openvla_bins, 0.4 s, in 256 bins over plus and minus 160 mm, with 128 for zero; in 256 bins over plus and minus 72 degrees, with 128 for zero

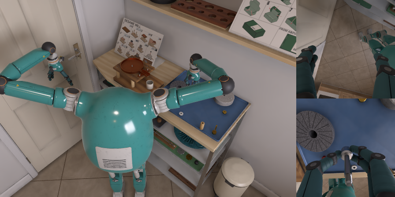R 287 -72 1548, 1 69 73, 75 48 -46, 16, tips 0 -17 145, 12 17 147, -12 16 147. L -538 -111 1426, 1 69 73, 93 27 -26, 126, tips 0 75 145, 12 -74 147, -12 -74 147. Base. Camera 1198, 0 -69 -73

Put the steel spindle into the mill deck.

51 85 144 128 82 79 3 128 128 128 128 128 128 128 128 128 128 128 128 128 128 128 255 128 128 128 128 128 128 128 128 128 128 128 128
